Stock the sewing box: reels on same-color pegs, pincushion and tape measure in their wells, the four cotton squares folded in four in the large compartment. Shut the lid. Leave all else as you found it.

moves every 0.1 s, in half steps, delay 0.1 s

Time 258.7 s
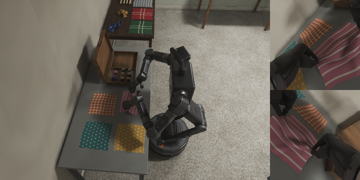C552 R488871535500600500401500490000t515538625i516552626m506545563r490543556l478542551e535819614 L478872487501600500597499476000t515460625i516446626m506455563r490457556l478458551e533848413

R494482499 L498484496500502500500
R490478499 L496480496
R488472499 L493474495
R486468499500498502500 L491468495
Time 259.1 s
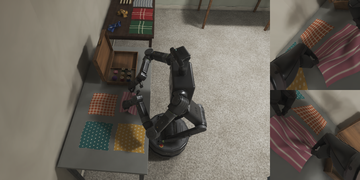C552 R486868535500600500401500490000t515538625i516552626m506545563r490543556l478542551e534818614 L477868487501600500597499475000t515460625i516446626m506455563r490457556l478458551e531846413

R486466499e490476501 L491466495
R486464499 L491468495500502500500
R486466499 L491468495
R484466498 L489468495
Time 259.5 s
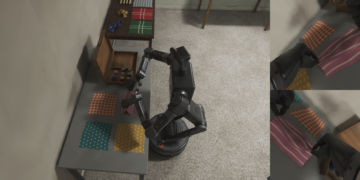C552 R483861535500600500401500489000t515538625i516552626m506545563r490543556l478542551e532813613 L475862486501600500597499474000t515460625i516446626m506455563r490457556l478458551e528844413

R482468500498498502500 L489468495500500502500
R480470500 L487468493
R480472500 L485470493500502504500
R478472496500500504500 L484472496
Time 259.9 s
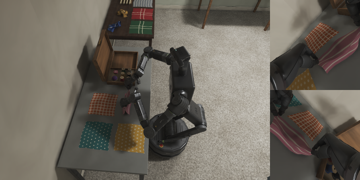C552 R479855535499600499401499488000t515538625i516552626m506545563r490543556l478542551e530811613 L472856485500600500597500474000t515460625i516446626m506455563r490457556l478458551e525841413

R476476498 L484474496502502504500
R476478496498498504500 L484474496502502504500
R474478496499498506500 L481476494501500506500
R474478496 L479478494501500506500
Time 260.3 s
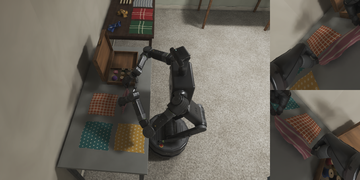C552 R472850534496600499401496487000t515538625i516552626m506545563r490543556l478542551e529809612 L467850484496600501596504473000t515460625i516446626m506455563r490457556l478458551e524839413

R474478498501500506500 L480478496
R474480498499500506500 L480478496502502504500
R478482498 L482480496503502506500
R482484498498500504500 L485484495e495488494
